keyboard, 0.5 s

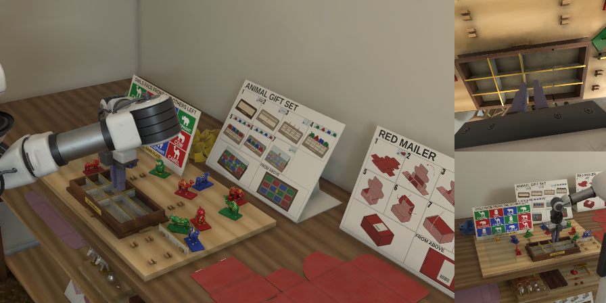R -250 824 1427, 1 100 0, 71 0 -71, 14. Base. Camera 913, 2 44 90, 100 -5 0

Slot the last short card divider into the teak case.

> d76 r4 s74 q40
